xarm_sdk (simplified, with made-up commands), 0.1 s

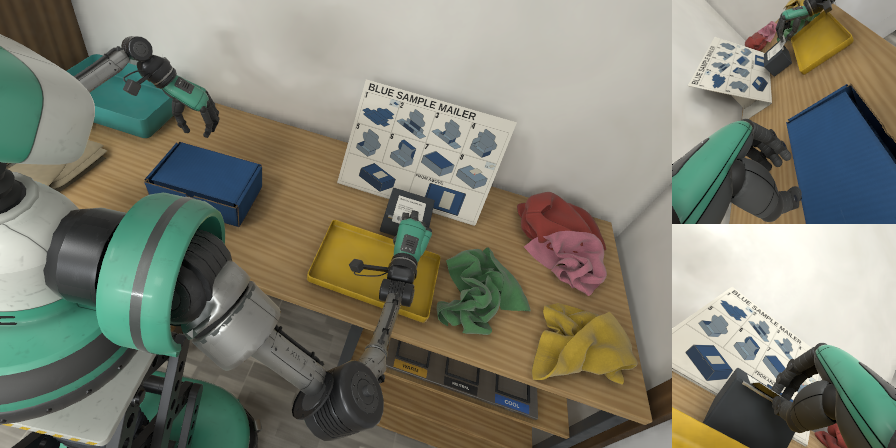R 507 -562 87, 84 -10 -53, 53 -8 85, 0, tips 15 40 123, 23 54 124, 6 54 124, -10 43 56, -22 42 51. L 589 7 173, 7 0 -100, -11 99 -1, 34, tips 15 -22 124, 21 -72 126, 4 -71 126, -12 -72 122, -28 -75 109. Base. Camera -229 -397 854, 67 1 -75, 17 -98 14
right.set_servo_cartesian([507.2, -561.5, 86.6, 122.1, -0.6, 82.6])
right.set_gripper_position(0)
right.move_thumb(15.4, 40.3, 122.7)
right.move_index(23.1, 54.2, 124.2)
right.move_middle(5.8, 54.2, 124.5)
right.move_ring(-10.2, 42.6, 56.5)
right.move_little(-22.1, 41.9, 51.3)
left.set_servo_cartesian([588.9, 6.8, 173.1, -179.4, 3.9, -173.8])
left.set_gripper_position(302)
left.move_thumb(15.2, -22.3, 123.9)
left.move_index(20.8, -71.5, 125.6)
left.move_middle(4.3, -71.3, 125.5)
left.move_ring(-12.3, -71.7, 121.8)
left.move_little(-28.0, -74.6, 109.2)
base.move(0.0, 0.0, 0.0)

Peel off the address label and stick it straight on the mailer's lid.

right.set_servo_cartesian([508.4, -562.0, 105.0, 122.2, -0.6, 82.6])
right.move_thumb(15.2, 42.3, 122.7)
right.move_index(22.4, 52.6, 123.9)
right.move_middle(5.8, 52.5, 123.6)
right.move_ring(-10.3, 42.7, 56.3)
right.move_little(-21.1, 40.9, 51.8)
left.set_servo_cartesian([588.5, 6.8, 173.5, -179.4, 3.9, -173.8])
left.set_gripper_position(299)
left.move_thumb(15.1, -22.4, 124.5)
left.move_index(20.8, -71.1, 125.8)
left.move_middle(4.3, -71.2, 125.5)
left.move_ring(-12.3, -71.6, 121.8)
left.move_little(-28.0, -75.1, 109.2)
base.move(-0.1, -0.1, 0.0)
